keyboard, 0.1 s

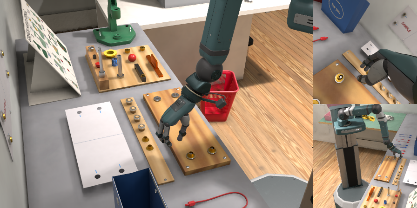R 51 759 860, 0 100 0, -90 0 -43, 23, tips 15 28 124, 24 66 126, 6 66 125. Base. Camera 811, 0 59 81, 100 0 0

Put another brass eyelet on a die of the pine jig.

> a19 f2 w8 e1
